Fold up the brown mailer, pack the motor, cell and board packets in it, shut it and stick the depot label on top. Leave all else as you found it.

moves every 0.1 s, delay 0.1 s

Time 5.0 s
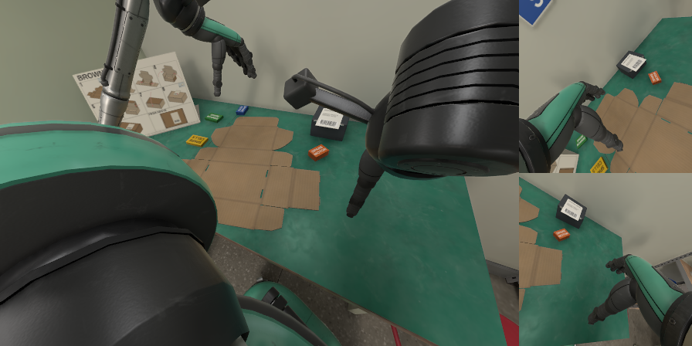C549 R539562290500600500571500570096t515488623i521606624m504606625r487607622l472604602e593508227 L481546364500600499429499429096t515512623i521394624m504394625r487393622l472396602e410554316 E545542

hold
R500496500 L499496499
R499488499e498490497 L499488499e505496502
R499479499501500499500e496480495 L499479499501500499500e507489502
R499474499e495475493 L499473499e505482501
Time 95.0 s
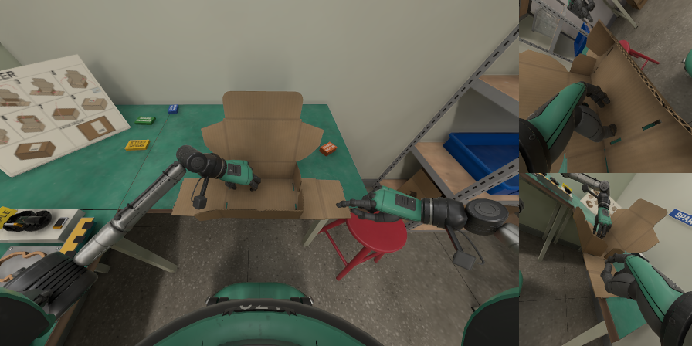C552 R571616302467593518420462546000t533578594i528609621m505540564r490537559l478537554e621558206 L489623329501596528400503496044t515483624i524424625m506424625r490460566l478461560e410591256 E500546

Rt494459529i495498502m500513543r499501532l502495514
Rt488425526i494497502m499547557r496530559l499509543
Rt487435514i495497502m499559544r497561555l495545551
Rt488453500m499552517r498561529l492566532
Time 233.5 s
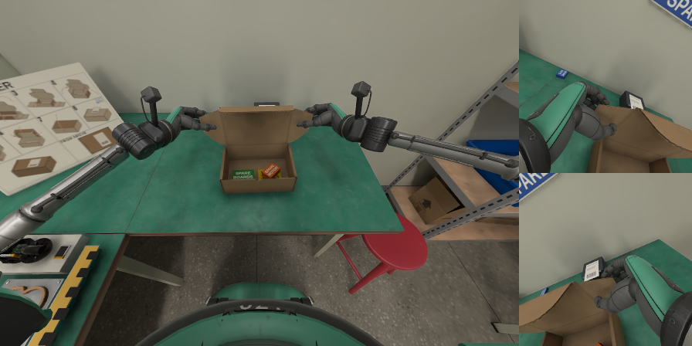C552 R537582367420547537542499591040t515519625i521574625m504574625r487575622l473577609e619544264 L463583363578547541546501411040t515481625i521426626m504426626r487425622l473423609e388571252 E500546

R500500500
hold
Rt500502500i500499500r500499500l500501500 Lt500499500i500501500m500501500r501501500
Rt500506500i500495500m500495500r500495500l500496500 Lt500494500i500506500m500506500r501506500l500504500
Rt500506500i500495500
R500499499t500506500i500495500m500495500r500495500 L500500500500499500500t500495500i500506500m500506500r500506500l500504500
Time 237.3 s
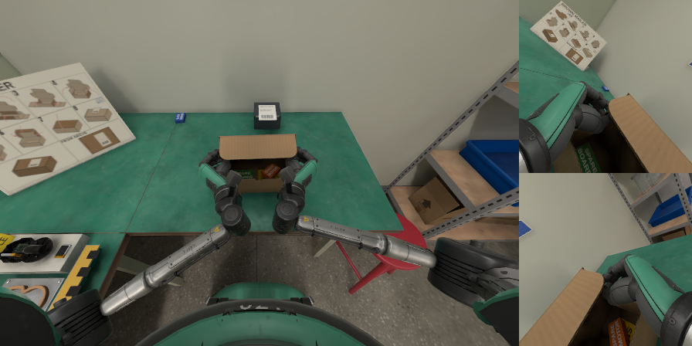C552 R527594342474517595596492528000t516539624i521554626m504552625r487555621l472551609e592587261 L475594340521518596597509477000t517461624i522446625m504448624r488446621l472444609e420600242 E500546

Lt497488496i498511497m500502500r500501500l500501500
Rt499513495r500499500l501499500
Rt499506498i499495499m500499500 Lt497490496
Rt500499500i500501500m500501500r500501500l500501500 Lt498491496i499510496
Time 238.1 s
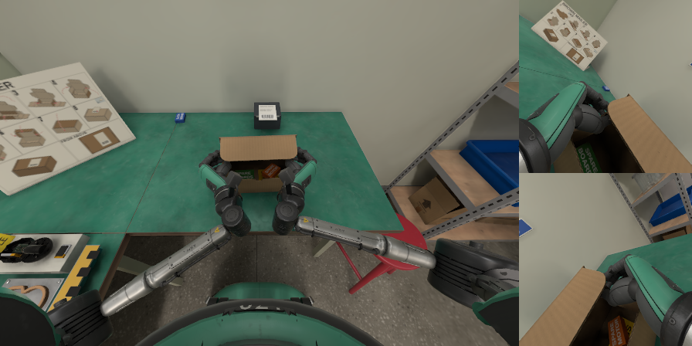C552 R527594342473518595595492529004t516537624i522557626m504554624r487556621l472552609e592587261 L475595339521517596597508477000t516462624i521447625m504448625r488447621l472445609e421600241 E500546

Rt499492500i500509499m500509501r500509500l500512500 Lm500500501
Rt499487500i500515499m500514501r500509500l500516500
Rt499483500i499521498m500514500r500513500l499516500
Rt500482500i499520498m500516499r500515501l500516500
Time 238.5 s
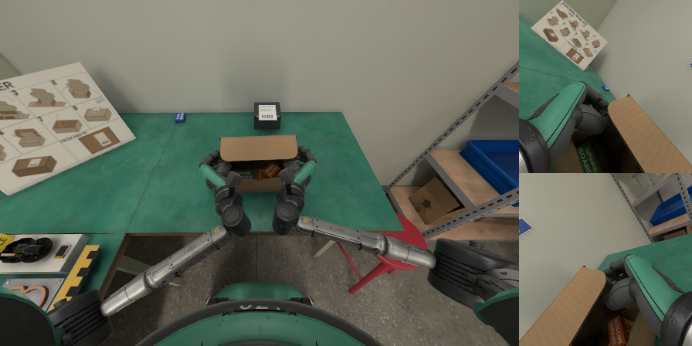C552 R526594342473518594595492529026t515527624i522569625m504566626r487566621l472567609e592587261 L475595339521518596597508477000t516462624i520447625m504448626r488447621l472445609e421600241 E500546

Rt500485500i499513500m500516500r500517500l500518500 Lt498493498
Ri500505501m500512500l501513500
Rr500506500 L502503501
hold
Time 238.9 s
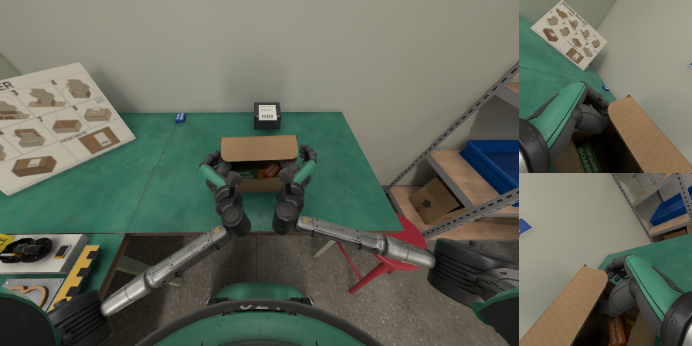C552 R526594342473518594595491529060t515510625i521585625m504583625r487584621l472586610e592587261 L475595339521518596597508477000t516462624i520447625m504448626r488447621l472445609e421600241 E500546

Ri500499500
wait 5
R503499492e502503491
R507496477e507508477
R515493473500496498500e521501468
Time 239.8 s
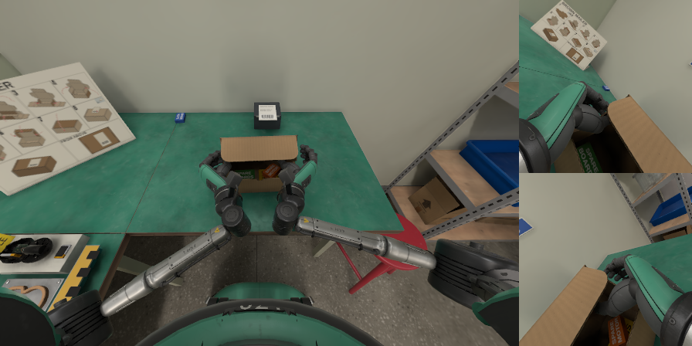C552 R527594341473518594595491529061t515509625i521584625m504584625r487585622l472587609e593588259 L475595339521518596597508477000t516462624i520447625m504448626r488447621l472445609e421600241 E500546

R521491479501488496500e540482471
R525490493501480494500 Lt497493497i500509496
R526492507500475492500
R524493514500475492500e545445482
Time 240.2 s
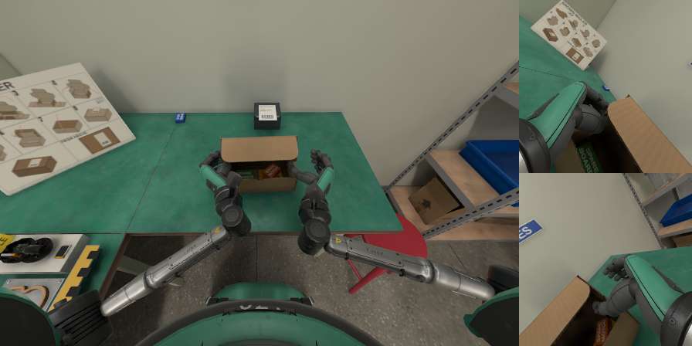C552 R534591332459520589589486544061t515509625i521584625m504584625r487585622l472587609e608580248 L475595339521518596597508477000t515462624i520447625m504448626r488447621l472445609e421600241 E500546

R522493514500477493500e530461473
R520494513500479494500e519475468
R520493515498478491500e516472477
R519490518496477488500e514465491
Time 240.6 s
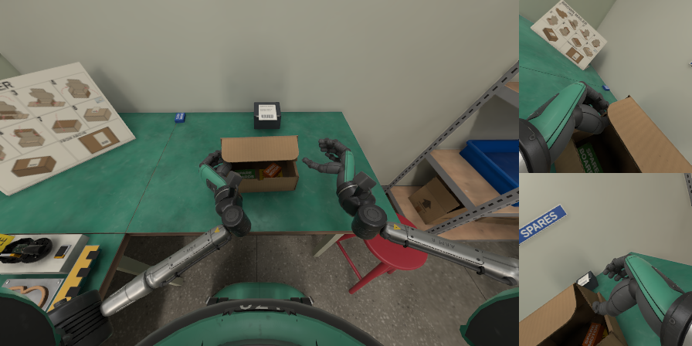C552 R542588337433526569566477572061t515509625i521584625m504584625r487585622l472587609e622563237 L475595339521518596597508477000t515463624i521448625m504448626r488447621l472445609e421600241 E500546

R513490517494481488500e510469502
R506490514493486489500e506477507
R502491511492489489500e503481511 Lt499493498
R500491510493491489500e502481513
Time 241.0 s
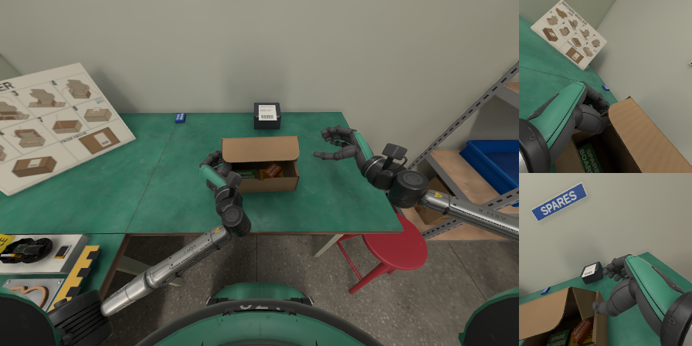C552 R547585342422544545538476589061t515509625i521584625m504584625r487585622l472587609e627550236 L475595339521518596597508477000t515463624i521448625m504448626r488447621l472445609e421600241 E500546

R498492509493494490500e501483514
R498493509493495490500e499489514
R497492508493495490500
R495492508492495489500
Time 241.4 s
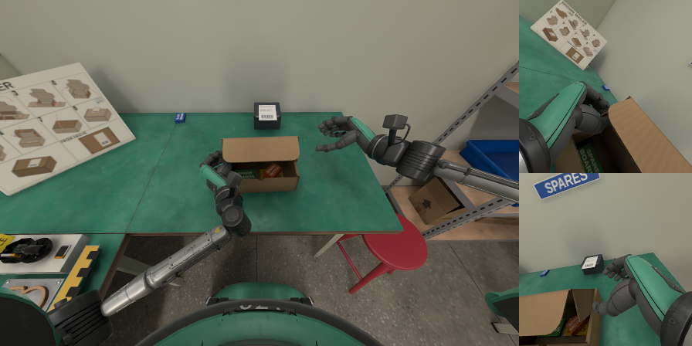C552 R547582346426560532526481595061t515509625i521584625m504584625r487585622l472587609e627544242 L475595339521518596597508477000t515463624i521448625m504448626r488447621l472445609e421600241 E500546

R493491511489493484500
R488488514485491480500
R484487514483490478500
R480488511483490477500
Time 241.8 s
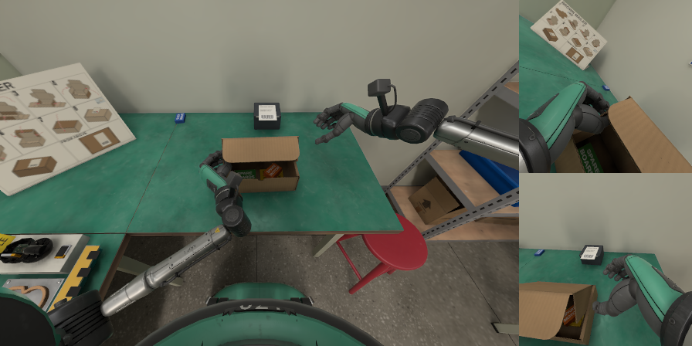C552 R544579350439578514513493599061t515509625i521584625m504584625r487585622l472587609e624543253 L475595340521518596597508477000t515463624i521448625m504448626r488447621l472445609e421600241 E500546

R472490507484490477500
R464493502485491477500
R455496496486492478500
R449499491486492480500
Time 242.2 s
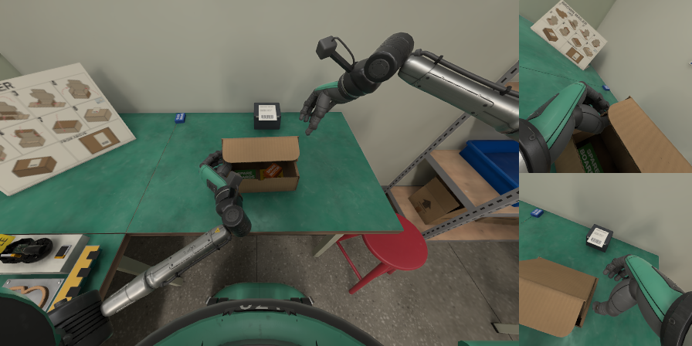C552 R534575352468594486500515599061t515509625i521584625m504584625r487585622l472587609e610542277 L475595339521518596597508477000t515463624i521448625m504448626r488447621l472445609e421600241 E500546

R446500489486493481500e439482543
R449500490488493482500e439478534
R468500494493496489500e459485519
R489500497498498496500
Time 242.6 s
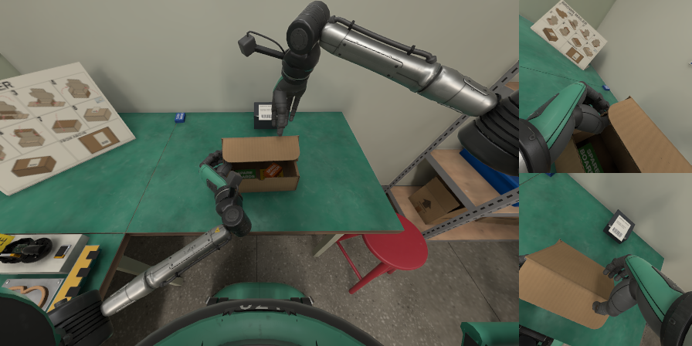C552 R513574347498593464497536593061t515509625i521584625m504584625r487585622l472587609e585535295 L475595339521518596597508477000t515463624i521448625m504448626r488447621l472445609e421600241 E500546

Lt500492498m500502498
hold
hold
hold
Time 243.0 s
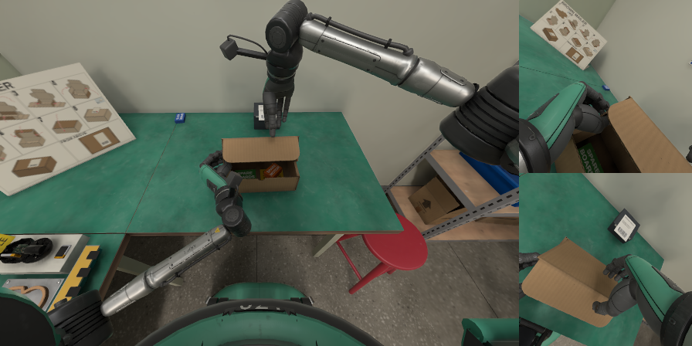C552 R510575347502593462497538593061t515509625i521584625m504584625r487585622l472587609e581534297 L475595339521518596597508477000t515463624i521448625m504448625r488447621l472445609e420600241 E500546

R499500501
R499500501
hold
hold
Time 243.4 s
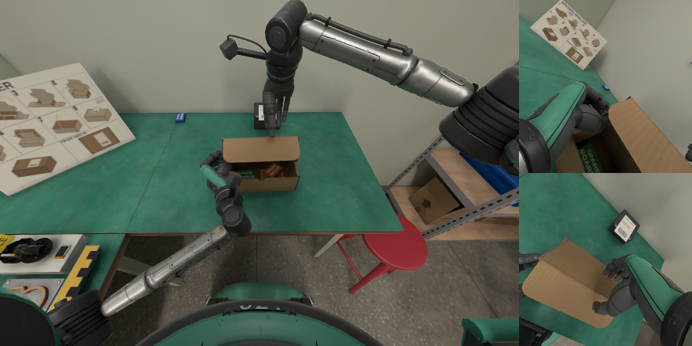C552 R510575347502593463497538593061t515509625i521584625m504584625r487585622l472587609e581534297 L475595339522518596597508477000t516463624i521448625m504449624r488447621l472445609e421600241 E500546

hold
R497504498 Lt500496499i500504499m500501500
R494507496 Lt500499500i500501500m500501500
R492509495501501501500 Lt500501500i500499500m500499500r500499500l500499500
R492509495 Lt500502500i500498500m500498500r500498500l500498500
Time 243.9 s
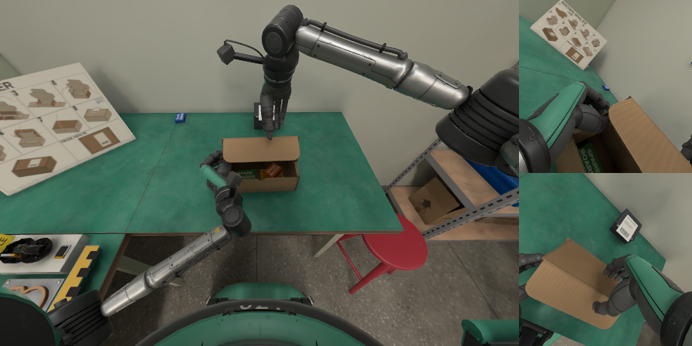C552 R508577346502593463497537593061t515509625i521584625m504584625r487585622l472587609e580534297 L475595339522518596597508477001t516464625i521447625m504448625r488446621l472445609e421600241 E500546

R493509495501500500500 Lt500502500m500497500r500497500l500497500
R493508495501500500500 Lt500503500i500498500m500497500r500496500l500496500
R492509494501500501500 Lt499508500i500490500m500489500r500491500l500493500
R492509493501500501500t501501500 L500499497t499513500i500482500m500489500r500488500l500488500
